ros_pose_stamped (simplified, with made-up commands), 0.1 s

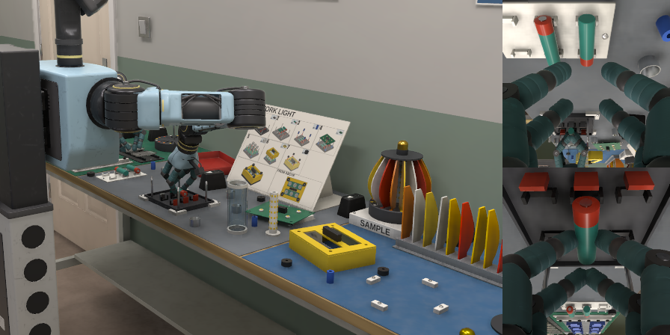R 375 25 47, 0 42 -91, -100 -1 0, 10, tips 18 -13 131, 19 13 131, -19 4 128, -19 -5 128. L 418 353 93, 0 -42 -91, 100 -1 0, 23, tips 19 20 131, 19 -20 131, -19 -20 131, -19 20 131. Base. Camera -656 -1522 604, 63 73 -26, 76 -64 2
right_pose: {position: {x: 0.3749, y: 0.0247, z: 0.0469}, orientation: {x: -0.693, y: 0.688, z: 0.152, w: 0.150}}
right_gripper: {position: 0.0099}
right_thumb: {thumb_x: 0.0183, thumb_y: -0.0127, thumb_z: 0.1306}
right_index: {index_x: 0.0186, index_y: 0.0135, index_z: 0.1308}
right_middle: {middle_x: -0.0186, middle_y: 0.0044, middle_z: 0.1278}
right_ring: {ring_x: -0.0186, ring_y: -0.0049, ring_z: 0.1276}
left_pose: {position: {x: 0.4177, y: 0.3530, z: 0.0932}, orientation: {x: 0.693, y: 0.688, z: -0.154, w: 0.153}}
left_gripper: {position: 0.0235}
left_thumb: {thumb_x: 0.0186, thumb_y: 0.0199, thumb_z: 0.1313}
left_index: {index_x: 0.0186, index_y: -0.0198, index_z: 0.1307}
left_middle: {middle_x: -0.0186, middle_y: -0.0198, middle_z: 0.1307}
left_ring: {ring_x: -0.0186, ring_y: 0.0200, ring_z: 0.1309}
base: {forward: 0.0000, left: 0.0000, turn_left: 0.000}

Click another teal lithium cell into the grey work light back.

right_pose: {position: {x: 0.3752, y: 0.0247, z: 0.0345}, orientation: {x: -0.693, y: 0.688, z: 0.152, w: 0.151}}
right_gripper: {position: 0.0000}
right_thumb: {thumb_x: 0.0184, thumb_y: 0.0166, thumb_z: 0.1145}
right_index: {index_x: 0.0176, index_y: -0.0293, index_z: 0.0949}
right_middle: {middle_x: -0.0186, middle_y: -0.0279, middle_z: 0.1013}
right_ring: {ring_x: -0.0186, ring_y: 0.0274, ring_z: 0.1012}
left_pose: {position: {x: 0.4179, y: 0.3546, z: 0.0883}, orientation: {x: 0.693, y: 0.688, z: -0.154, w: 0.154}}
left_gripper: {position: 0.0236}
left_thumb: {thumb_x: 0.0186, thumb_y: 0.0198, thumb_z: 0.1305}
left_index: {index_x: 0.0186, index_y: -0.0202, index_z: 0.1308}
left_middle: {middle_x: -0.0186, middle_y: -0.0202, middle_z: 0.1308}
left_ring: {ring_x: -0.0186, ring_y: 0.0204, ring_z: 0.1308}
